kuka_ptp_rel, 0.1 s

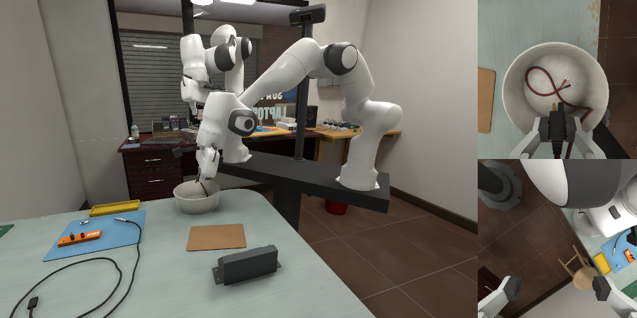R joints 14 -13 4 133 13 52 83, 530 -181 292, 10 21 -97, 94 29 16, 80. L joints 37 38 -3 94 6 31 -189, 673 -61 101, 22 -18 -96, -64 -77 -1, 17. Camera 1158 407 373, -80 -52 -30, -55 84 0

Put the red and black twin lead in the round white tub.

R: PTP_REL {A1 0.01, A2 -0.06, A3 0.02, A4 0.03, A5 -0.02, A6 0.01, A7 0.05}
L: PTP_REL {A1 1.85, A2 1.31, A3 -1.61, A4 -0.60, A5 -0.34, A6 -0.53, A7 4.99}
L: GRIP(0.0)
